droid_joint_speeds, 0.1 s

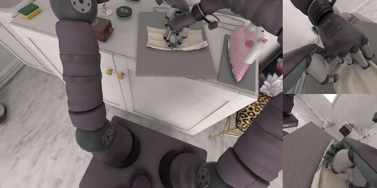R joints 0 40 43 80 -6 66 -68, 555 60 888, -1 4 -100, -29 96 4, 0, tips 16 37 138, 23 52 140, 6 51 139, -9 32 68, -23 32 60. L joints 2 32 24 75 1 60 -59, 646 86 907, 0 -3 -100, -28 96 -3, 46, tips 15 -11 140, 23 -72 141, 6 -72 141, -9 -32 70, -23 -32 63. Torso joints 332. Camera 32 23 1357, 43 17 -89, 36 -93 0

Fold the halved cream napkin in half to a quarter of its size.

[0.00, 0.00, 0.00, 0.00, 0.00, 0.00, 0.00, 0.95, 0.000, 0.000, 0.000, 0.000, 0.000, 0.000, 0.000, 0.000, 0.000, 0.000, 0.000, 0.000, 0.000, -0.010, 0.009, 0.04, 0.03, -0.01, 0.10, 0.01, -0.12, -0.06, 0.60, 0.000, 0.000, 0.000, 0.000, 0.000, 0.000, 0.000, 0.000, 0.000, 0.000, 0.000, 0.000, 0.000, 0.000, 0.000, 0.000]
